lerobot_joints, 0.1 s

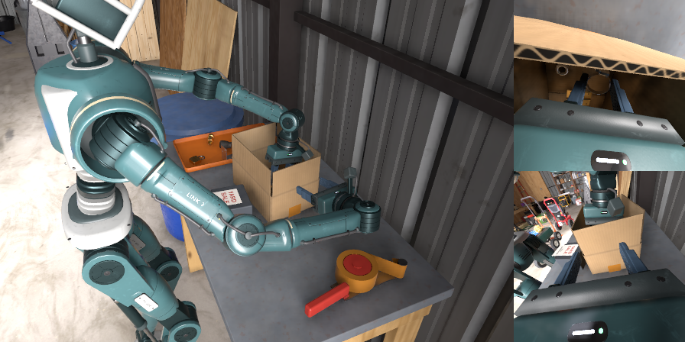R joints 42 31 -23 51 116 -101 86, 515 -216 971, -13 97 -20, 99 13 -1, 70. L joints 77 -5 -95 47 92 -84 -31, 498 -47 887, -19 -2 -98, -98 -11 19, 40. Torso joints 451. Base. Camera 41 -947 1609, 32 76 -56, 92 -39 -1
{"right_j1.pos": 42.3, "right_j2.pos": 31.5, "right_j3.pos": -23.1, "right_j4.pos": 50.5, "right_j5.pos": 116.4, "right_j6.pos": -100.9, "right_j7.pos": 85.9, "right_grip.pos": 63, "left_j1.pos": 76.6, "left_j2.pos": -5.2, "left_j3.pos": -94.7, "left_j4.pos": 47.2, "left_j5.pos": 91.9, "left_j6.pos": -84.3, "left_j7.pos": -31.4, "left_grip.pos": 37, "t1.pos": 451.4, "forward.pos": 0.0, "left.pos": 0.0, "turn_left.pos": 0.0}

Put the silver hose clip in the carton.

{"right_j1.pos": 42.2, "right_j2.pos": 31.2, "right_j3.pos": -23.2, "right_j4.pos": 49.7, "right_j5.pos": 116.2, "right_j6.pos": -101.0, "right_j7.pos": 85.1, "right_grip.pos": 63, "left_j1.pos": 71.1, "left_j2.pos": -8.7, "left_j3.pos": -97.3, "left_j4.pos": 38.3, "left_j5.pos": 90.4, "left_j6.pos": -79.1, "left_j7.pos": -36.4, "left_grip.pos": 1, "t1.pos": 456.0, "forward.pos": 0.0, "left.pos": 0.2, "turn_left.pos": 0.0}
